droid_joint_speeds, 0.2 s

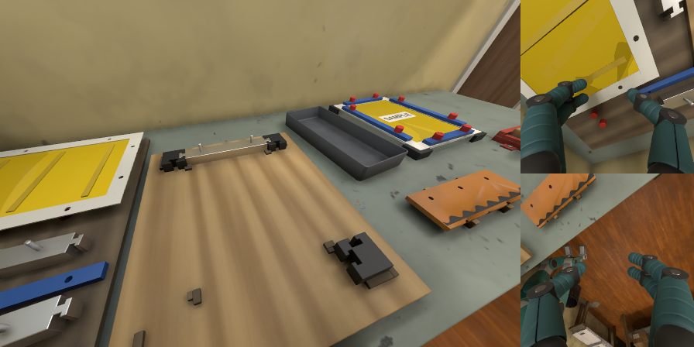R joints 98 108 -95 119 -77 78 -62, 333 -432 199, -1 0 -100, 1 -100 0, 59, tips 0 -39 146, 12 38 147, -12 38 147. L joints 26 119 -61 114 107 -42 1, 250 548 74, 4 -1 -100, -100 4 -4, 56, tips 0 37 145, 12 -37 146, -12 -35 146. Torso joints 484. Base. Head 12 41. Camera 191 17 247, 74 15 -66, 20 -98 0

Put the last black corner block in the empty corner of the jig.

[0.00, 0.00, 0.00, 0.00, 0.00, 0.00, 0.00, 0.52, 0.000, 0.000, 0.000, 0.000, 0.000, 0.000, 0.000, 0.000, 0.000, -0.05, 0.04, -0.21, -0.44, 0.46, 0.07, -0.08, 0.55, 0.000, 0.000, 0.000, 0.000, 0.000, 0.000, 0.000, 0.000, 0.000, 0.000, 0.000, 0.000, 0.00, 0.00, 0.00]
